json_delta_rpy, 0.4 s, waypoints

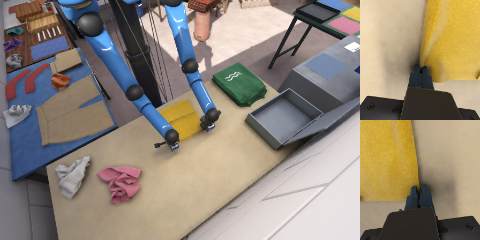R 539 -126 815, -21 1 -98, 98 -4 -21, 7. L 549 127 816, -22 1 -98, -97 5 22, 3. Base. Camera 939 -247 1792, -47 23 -85, 53 85 -6

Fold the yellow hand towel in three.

{"right": {"position": {"x": -4.3, "y": -0.6, "z": 11.7}, "rotation": {"roll": -0.2, "pitch": -1.1, "yaw": 0.0}}, "left": {"position": {"x": -3.8, "y": 0.2, "z": 11.8}, "rotation": {"roll": -0.1, "pitch": -1.8, "yaw": 0.0}, "grip": 0.00}, "base": {"forward": 0.0, "left": -0.1, "turn_left": 0.0}}
